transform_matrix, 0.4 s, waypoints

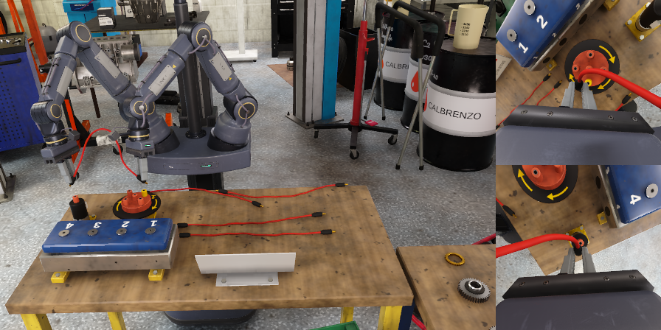R 434 -350 173, 16 15 -98, 94 -33 10, 13. L 433 -113 171, 30 0 -95, -71 -67 -22, 13. Base. Camera 1620 276 865, -87 -3 -49, -1 100 -5
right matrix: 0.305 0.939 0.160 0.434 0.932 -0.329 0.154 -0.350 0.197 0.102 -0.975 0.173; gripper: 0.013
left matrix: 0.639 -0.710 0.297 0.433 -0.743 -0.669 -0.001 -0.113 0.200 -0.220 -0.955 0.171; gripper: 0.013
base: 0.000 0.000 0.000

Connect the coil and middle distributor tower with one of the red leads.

right matrix: 0.342 0.907 0.247 0.442 0.828 -0.415 0.377 -0.353 0.444 0.075 -0.893 0.180; gripper: 0.000
left matrix: 0.685 -0.570 0.454 0.440 -0.569 -0.808 -0.155 -0.140 0.455 -0.152 -0.877 0.178; gripper: 0.000
